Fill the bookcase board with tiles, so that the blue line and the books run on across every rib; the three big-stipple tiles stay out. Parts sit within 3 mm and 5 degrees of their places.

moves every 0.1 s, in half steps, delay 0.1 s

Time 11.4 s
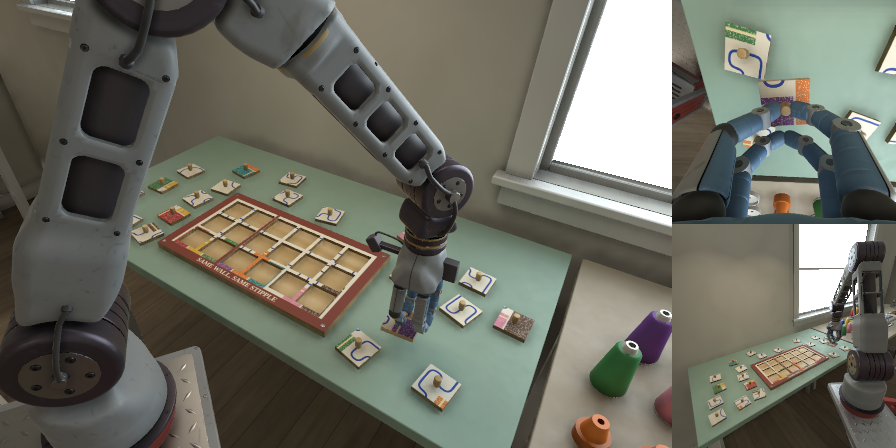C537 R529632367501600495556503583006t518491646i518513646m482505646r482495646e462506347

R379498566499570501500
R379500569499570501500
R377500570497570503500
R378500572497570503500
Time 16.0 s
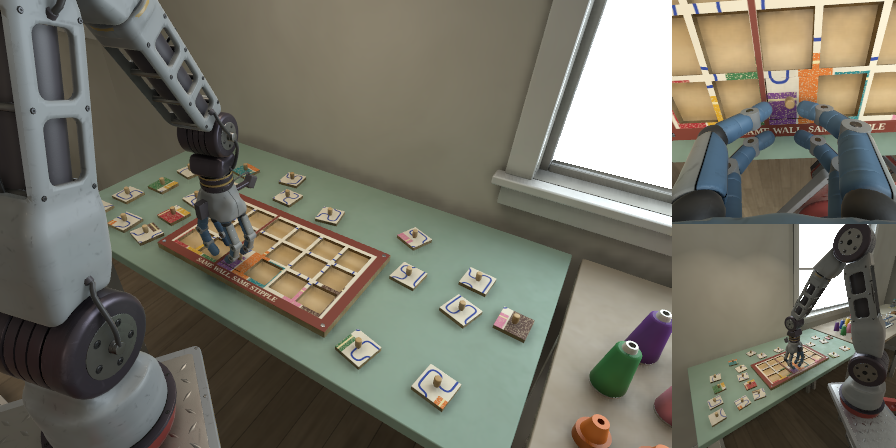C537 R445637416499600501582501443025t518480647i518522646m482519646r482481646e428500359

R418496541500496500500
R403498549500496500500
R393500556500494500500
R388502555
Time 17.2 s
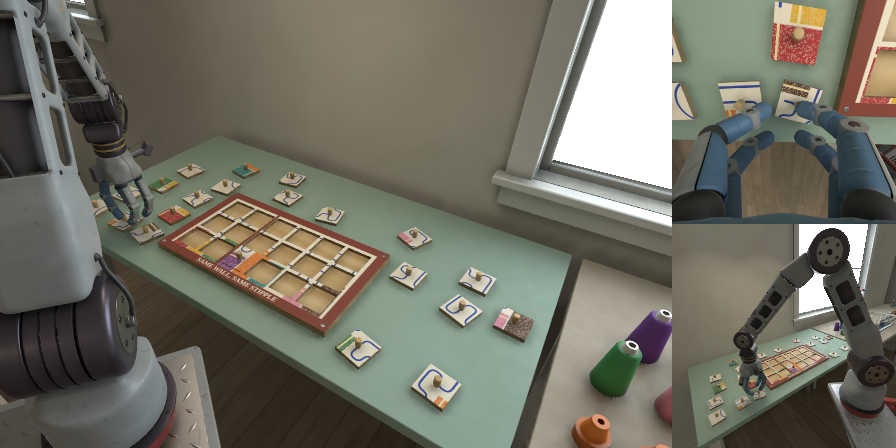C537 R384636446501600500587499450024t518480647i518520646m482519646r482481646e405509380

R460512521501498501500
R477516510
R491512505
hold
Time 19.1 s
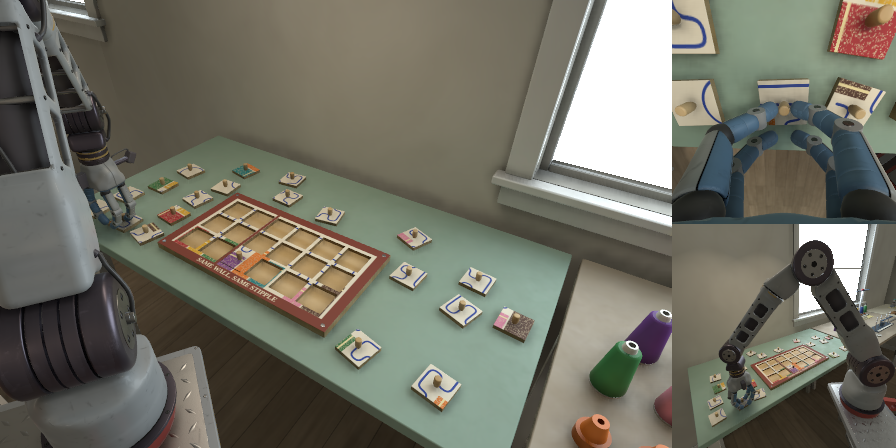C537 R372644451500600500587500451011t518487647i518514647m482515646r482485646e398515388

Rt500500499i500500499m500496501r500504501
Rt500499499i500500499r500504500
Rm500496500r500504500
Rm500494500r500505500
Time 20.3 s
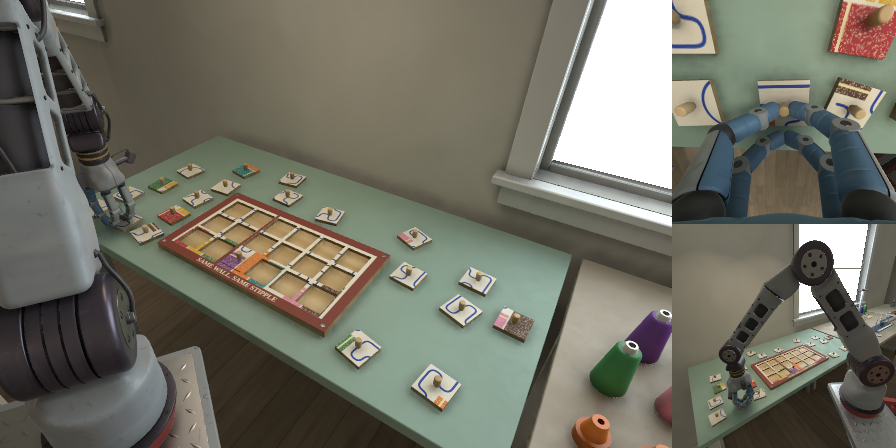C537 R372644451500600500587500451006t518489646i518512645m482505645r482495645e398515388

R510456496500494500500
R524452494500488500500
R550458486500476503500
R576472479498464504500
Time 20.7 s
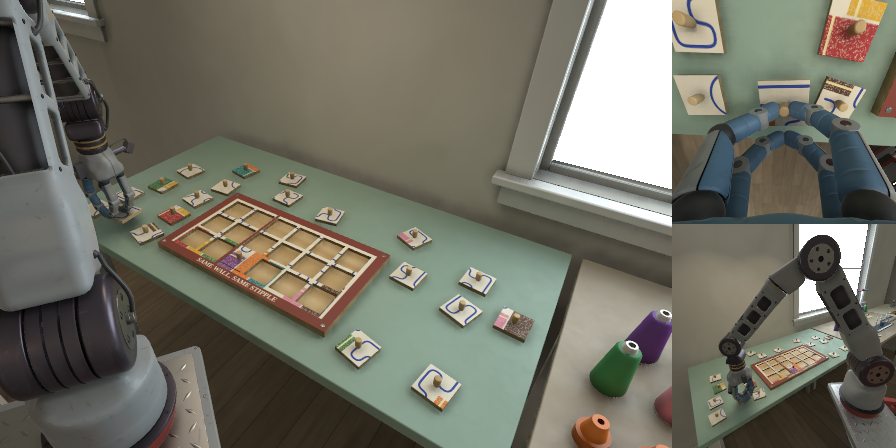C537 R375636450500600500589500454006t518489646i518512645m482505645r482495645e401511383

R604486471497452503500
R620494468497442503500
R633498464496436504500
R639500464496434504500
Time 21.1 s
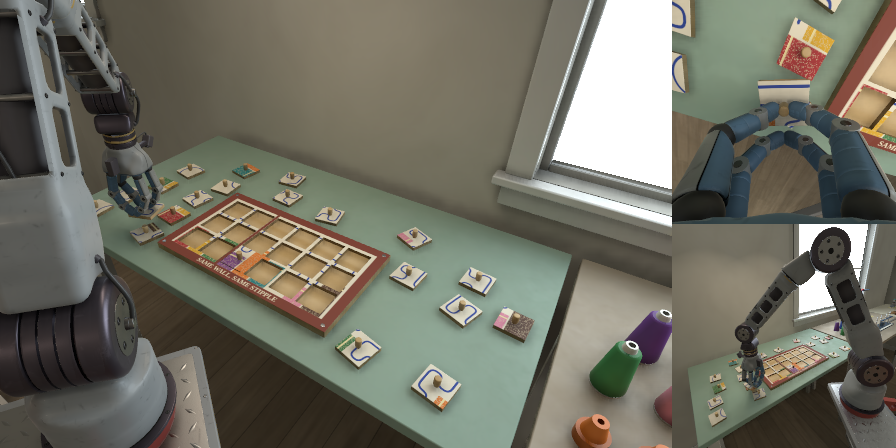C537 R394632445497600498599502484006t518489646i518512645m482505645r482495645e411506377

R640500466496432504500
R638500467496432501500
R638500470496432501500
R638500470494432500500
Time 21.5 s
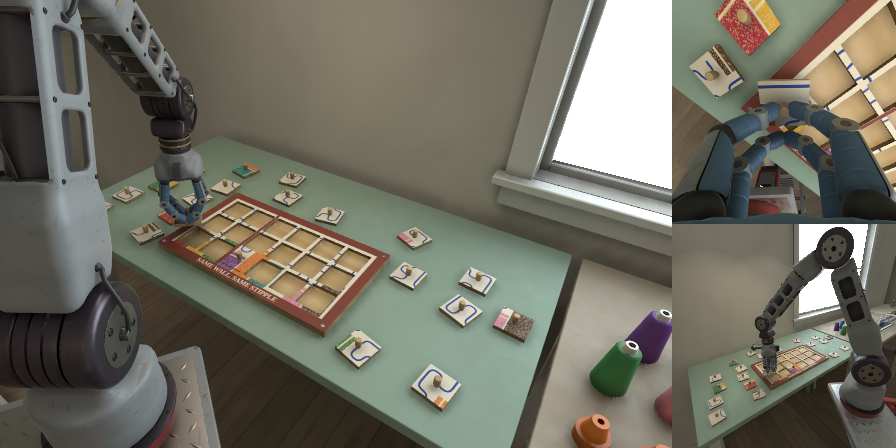C537 R423632438496600494595506531006t518489646i518512645m482505645r482495645e422504373

R633500472494434500500
R623500476494438500500
R603504481496448498500
R580506486497460497500
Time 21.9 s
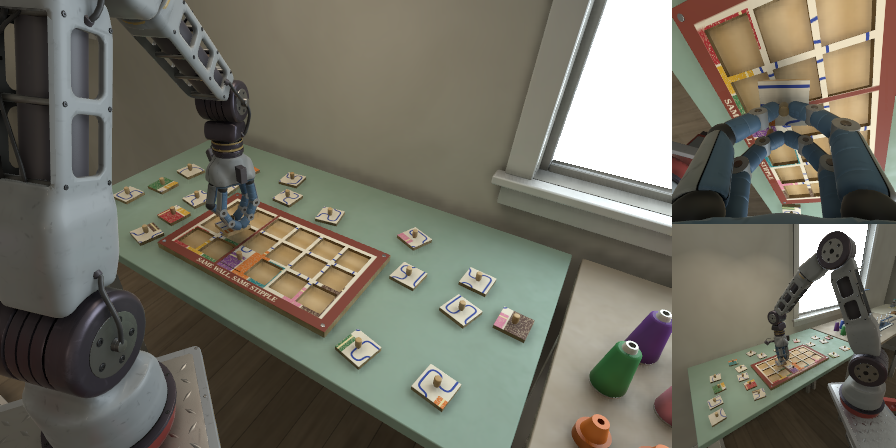C537 R450632432499599489572508569006t518489646i518512645m482505645r482495645e432505372

R551512491497474497500
R528518495497484497500
R510514499
hold
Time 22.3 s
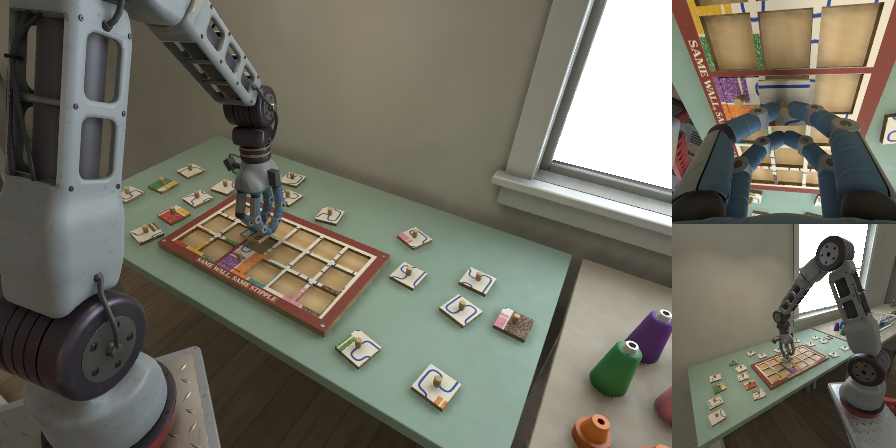C537 R462634430502599488556509583006t518489646i518512645m482505645r482495645e436506374

R500500500
hold
R500502500
R499512501
R497522500
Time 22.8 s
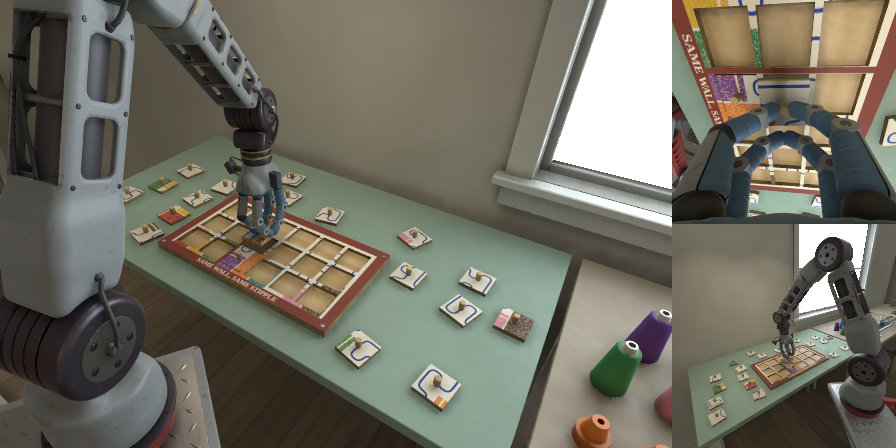C537 R463635430503599487555509583006t518489646i518512645m482505645r482495645e436506375

R499522499
R500516500
R500510503501500501500
R498506504
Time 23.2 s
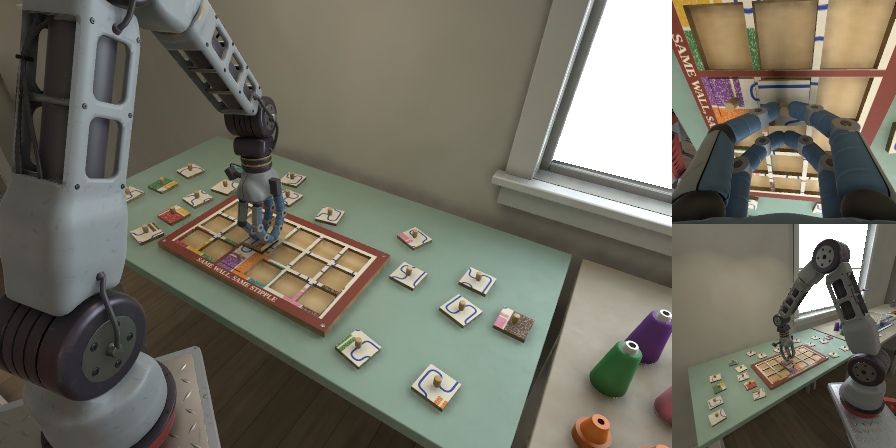C537 R463639430503599487555509583006t518489646i518512645m482505645r482495645e437508377

R500506500508500503500
R502510496515500502500
R502512493518500502500
R500510494514500503500
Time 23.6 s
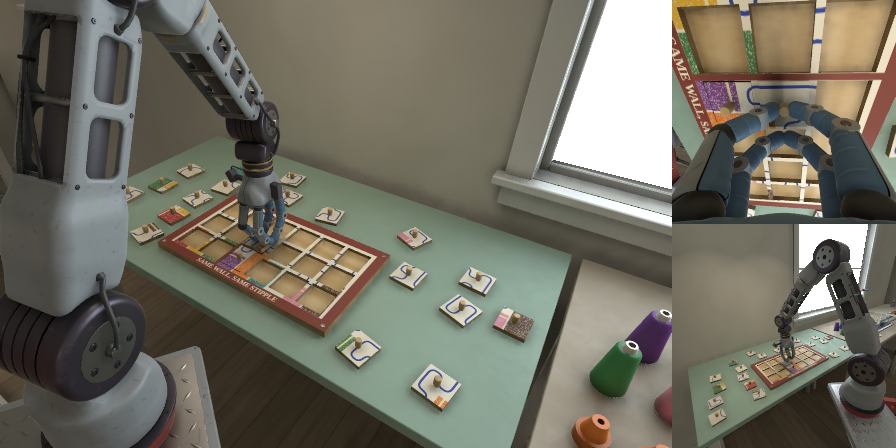C537 R463641430502600493555505584006t518489646i518512645m482505645r482495645e438507376

R502506496508500503500
hold
hold
hold
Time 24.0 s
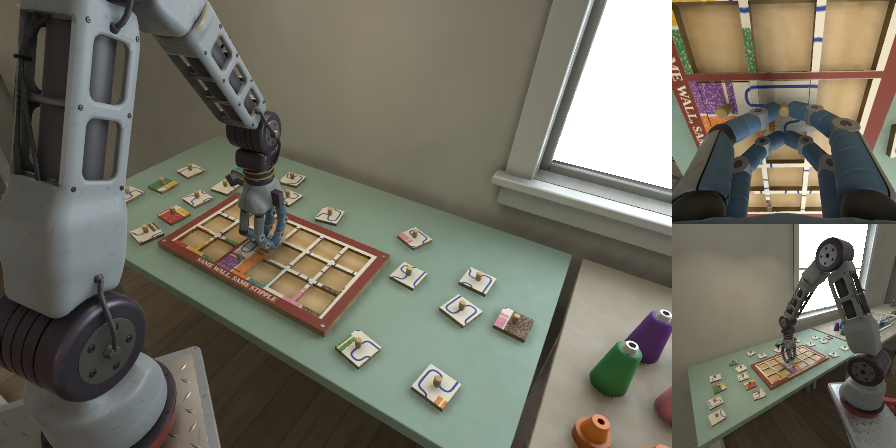C537 R463642429500600500555500584006t518489646i518512645m482505645r482495645e439507374

Rt500507497i500491497m500491496r500509496
R500498500t500501500i500499500m500499500r500501500
Rt500499500i500501500m500501500r500499500
hold
Rt500499499i500500499m500500499r500499499
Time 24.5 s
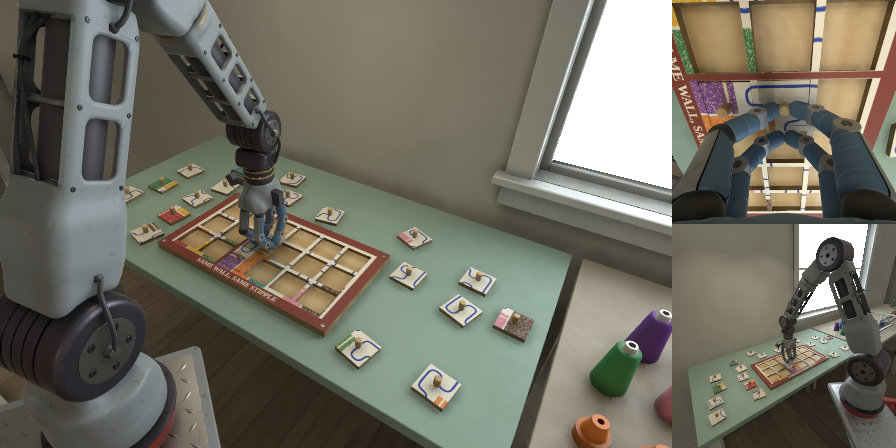C537 R463642429500600500555500584010t518488646i518514646m482507646r482493646e438506374

Ri500501499m500501499
R499498499t500495500i500505500m500505500r500495500
R499492499t500492501i500508501m500511501r500489501
R500484500m500511501
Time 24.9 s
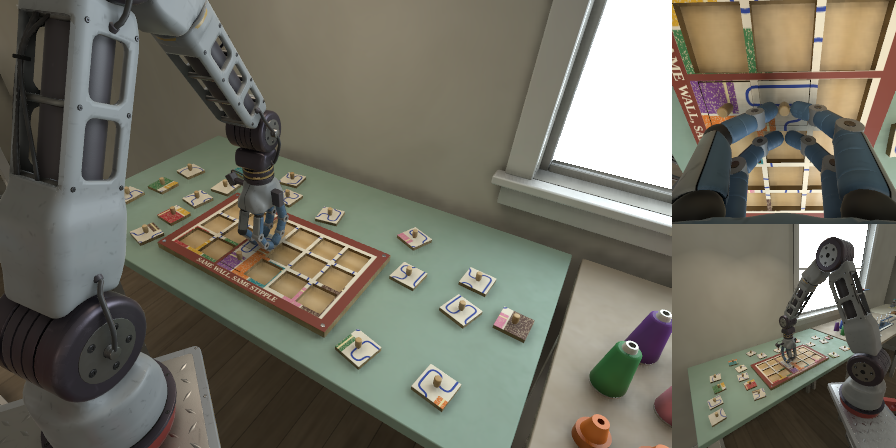C537 R463642429500600500555500584015t518485646i518516646m482509645r482490645e438506374

R500476503t500497501i500504501r500492501
R502476511i500501500m500505500
R503482524i500499500
R509488551500498500500r500499500
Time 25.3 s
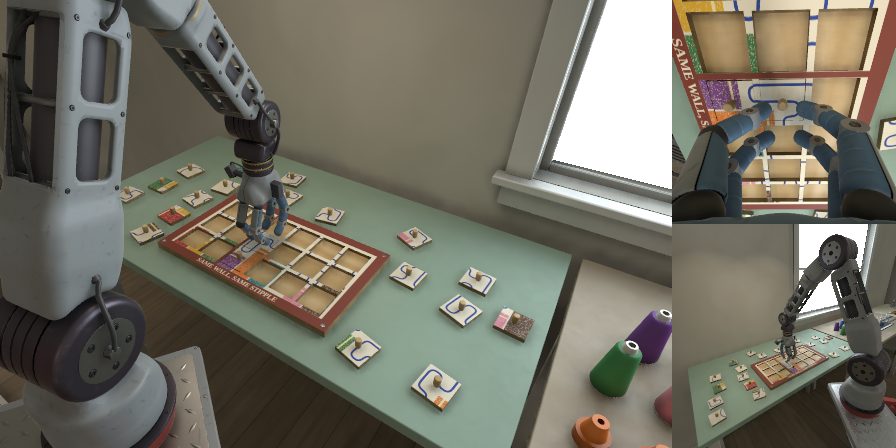C537 R463637430500600500555500584025t518480647i518521646m482519646r482481646e437505371

R514492574500496500500
R519496600500494500500
R520500615500492500500
R522502627500492500500
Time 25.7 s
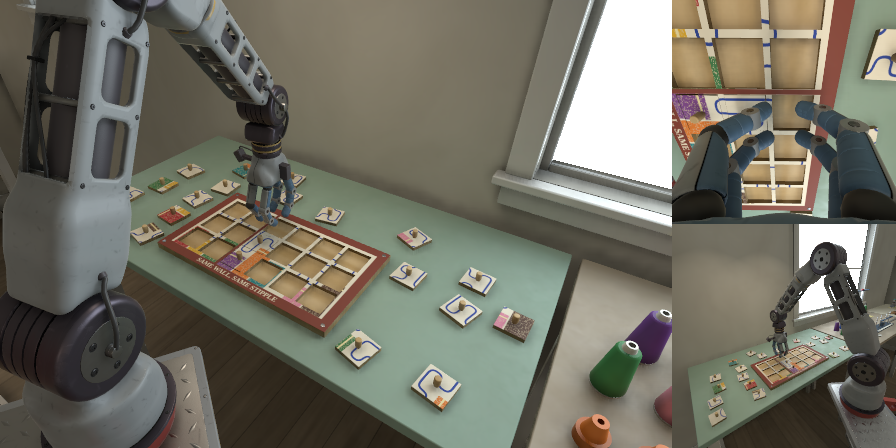C537 R466636447500600499552501585024t518480647i518520646m482520646r482480646e439509379

R525500633501494499500
R525500635503494500500
R523502634503492500500
R522502630501492499500
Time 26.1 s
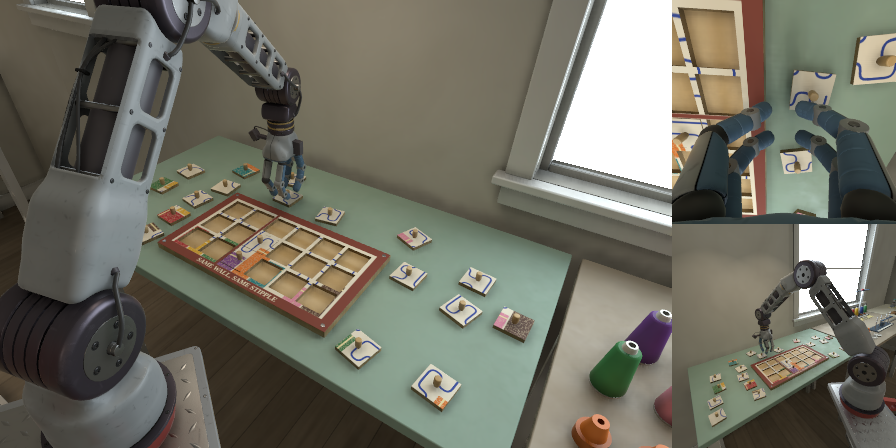C537 R470636474500600500548501588024t518480647i518520646m482520646r482480646e443521397

R521500622501494499500
R519502603503494500500
R516506578
R509512551
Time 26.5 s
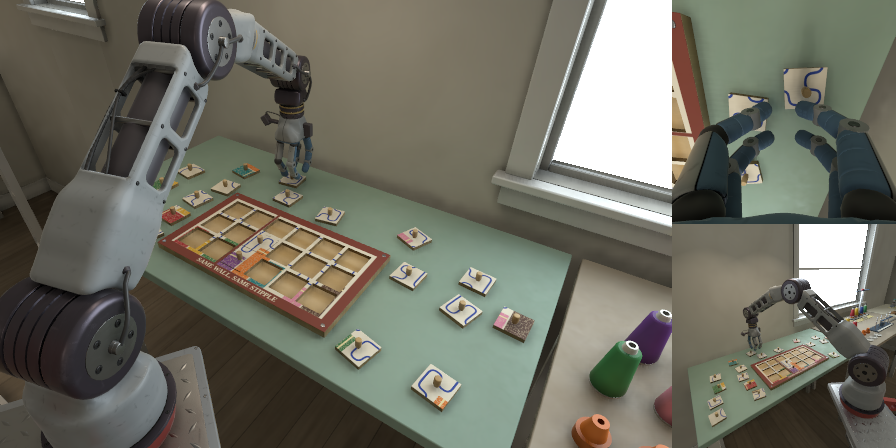C537 R474636497500600500543500590024t518480647i518520646m482520646r482480646e447538412

R505516528500498500500
R502510511
hold
hold
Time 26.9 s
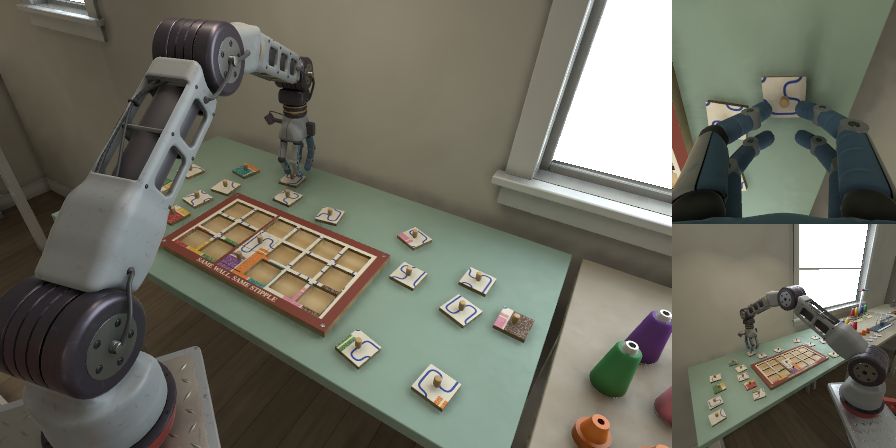C537 R475639503500600499542501591024t518480647i518520646m482520646r482480646e448545418

R500500500
R500502500t500503499i500499500m500499500r500501500
R500514500t500506499i500496500m500496500r500504500
R500524500
R499526499t500504500i500496500m500496500r500504500
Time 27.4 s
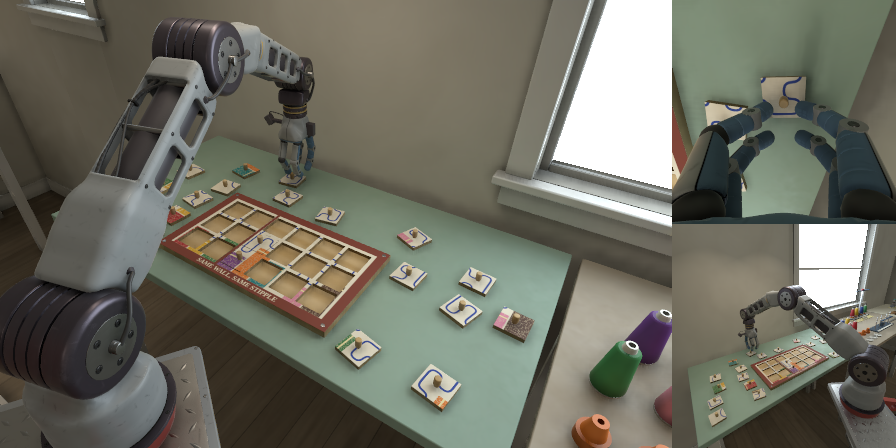C537 R475639503500600500542500591020t518483646i518519646m482519646r482481646e448546418

R499520499501502499500t500504500i500495500m500496500r500505500
Rm500496500
R500504500500500500500t500504500i500495500m500496500r500505500
Rt500499500i500500501m500496500r500505500
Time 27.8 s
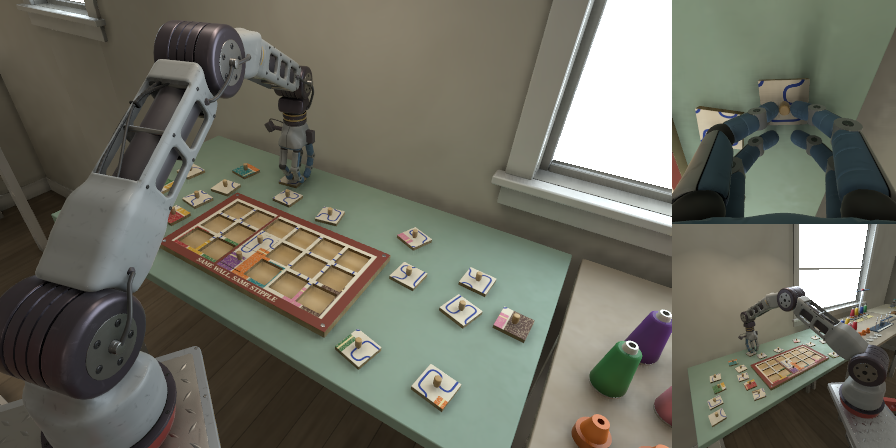C537 R475644503500600500543499590010t518488646i518514647m482514646r482487646e448547418

Ri500501500m500496500r500505500
Ri500500499m500496500r500505500
Ri500500499m500496500r500505500
Rm500496500
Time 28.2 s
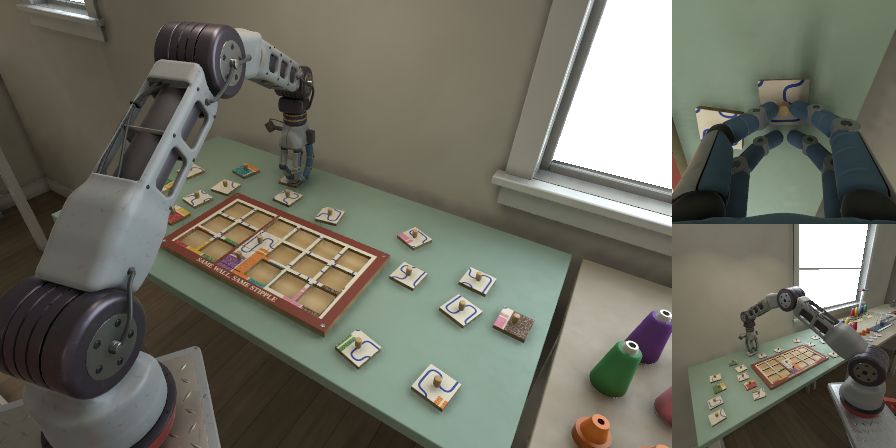C537 R475644503500600500543500590011t518487646i518514647m482510646r482492647e448547418

Rm500496500
Rt500502500i500496499m500497499r500504499
Rt500507497i500489496m500490495r500511494
Rt500502500i500497500m500496499r500502499
Rt500503499i500496499m500494498r500506498
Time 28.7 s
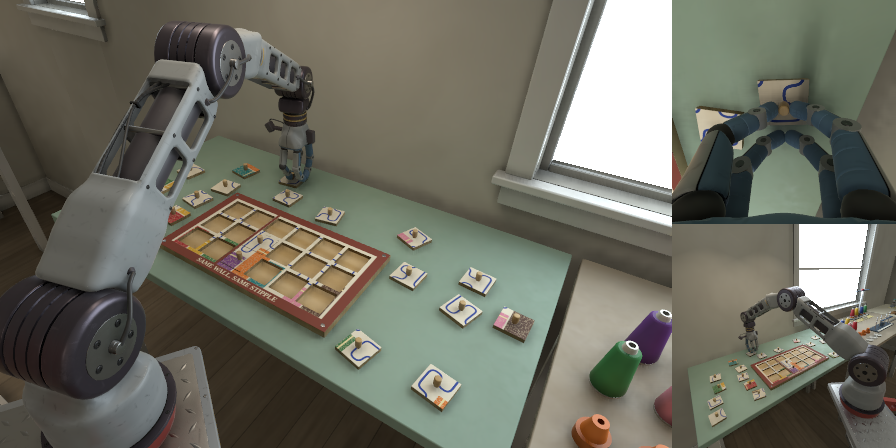C537 R475644503500600500543500590009t518488646i518513646m482507646r482495647e448547419

R500496500t500507497i500489495m500487494r500513494
R500486500t500513494i500482491m500480490r500521489
R501470499i500482491m500480489
R497456491r500520489
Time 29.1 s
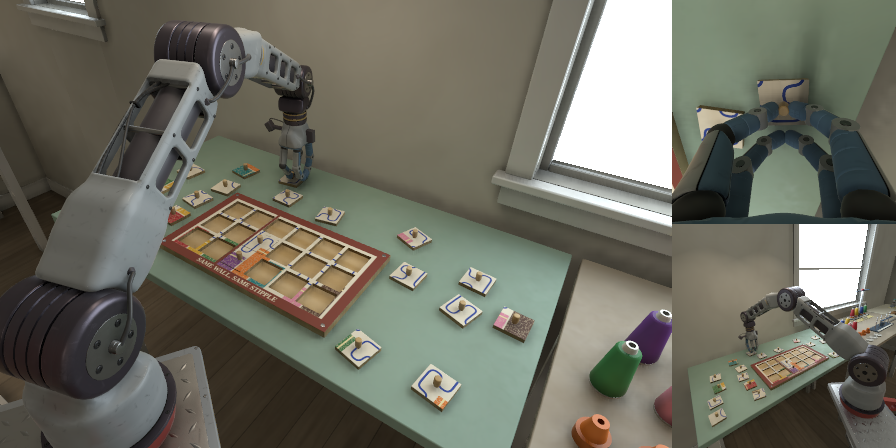C537 R475643502500600500543500590007t518489646i518512646m482506646r482495647e448546418

R494450481500502500500i500483492
R484458460497504500500
R478472438496506498500
R470486418493508498500
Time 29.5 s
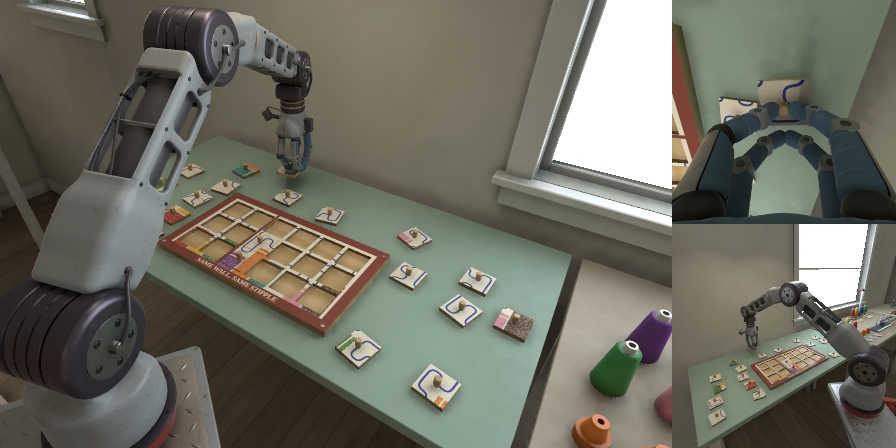C537 R474634498500600500544500590006t518489646i518511645m482506646r482496646e446539414

R467494405492508497500
R464498394492508497500
R460498390493508498500
R462500391492510500500
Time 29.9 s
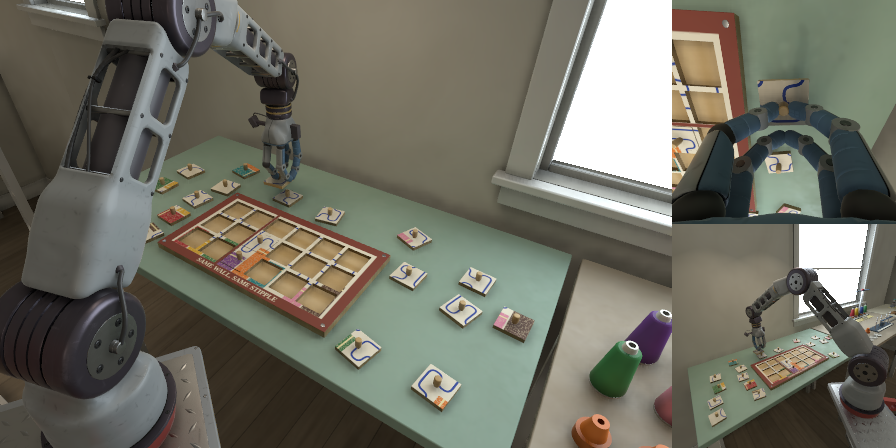C537 R467632480502600495549503587006t518489646i518511645m482506646r482496646e442525402

R464500400490510498500
R472502417492508500500
R478506436494504500500
R486514458
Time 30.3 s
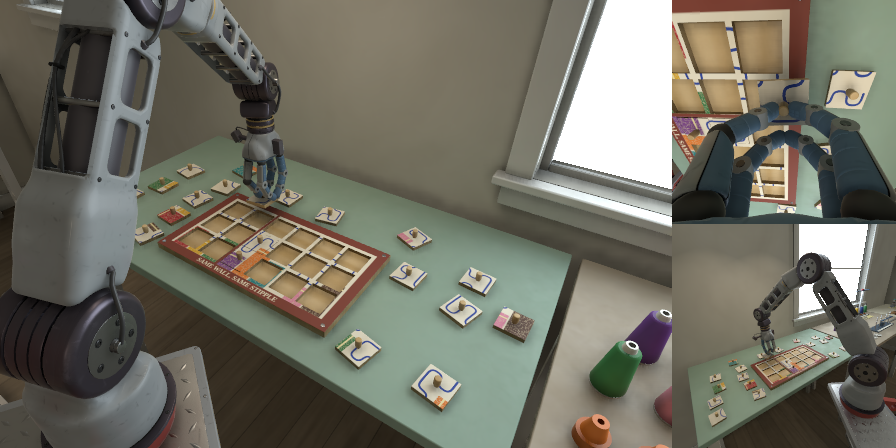C537 R460632459503599490554507584006t518489646i518511645m482506646r482496646e437515391

R492516477497502500500
R497512491
hold
hold
